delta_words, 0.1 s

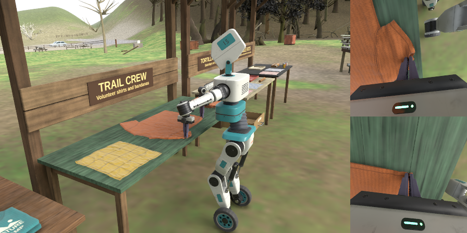R 239 840 2543, 0 100 0, 86 0 -52, 5. L 68 840 2054, -1 100 1, 85 1 -52, 4. Base. Camera 1654, -1 31 95, 100 2 0

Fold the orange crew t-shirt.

R left 2 down 3 away 1 tipaway 0 close 1 L left 4 down 3 away 2 tipaway 0 open 1 B500500500
